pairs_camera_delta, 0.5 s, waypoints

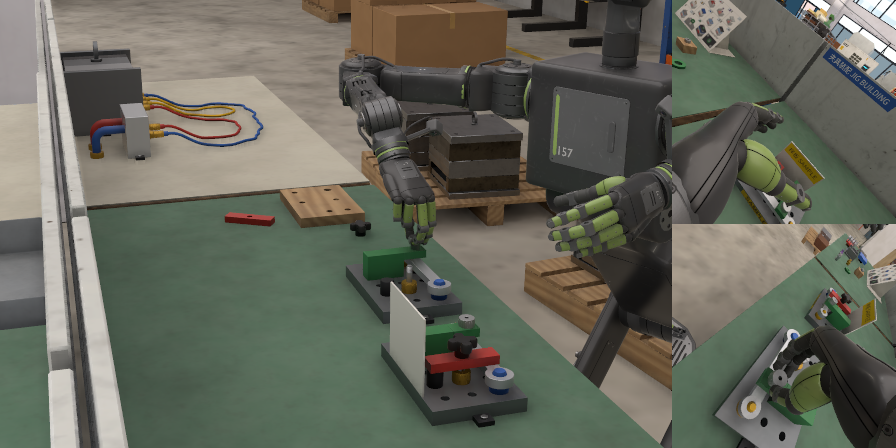R 142 21 1822, 1 94 33, 43 30 -85, 16, tips 15 28 124, 24 60 125, 5 58 125, -10 43 56, -22 42 51. L 306 -15 1397, -91 23 34, 26 -31 91, 96, tips 15 12 123, 21 -106 124, 4 -106 125, -13 -107 122, -28 -104 102. Base. Camera 710, -1 -94 -33

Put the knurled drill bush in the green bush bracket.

R: position x=+0 y=+6 z=+2 grip=-15 thumb thumb_x=+0 thumb_y=+11 thumb_z=-3 index index_x=-1 index_y=-3 index_z=-1 middle middle_x=+0 middle_y=-8 middle_z=-4 ring ring_x=+0 ring_y=+0 ring_z=+0 little little_x=+0 little_y=+0 little_z=+0 | L: position x=+0 y=+0 z=+0 rotation rx=+0.0 ry=+0.0 rz=+0.1 | base forward=+0 left=+0 turn_left=+0.0
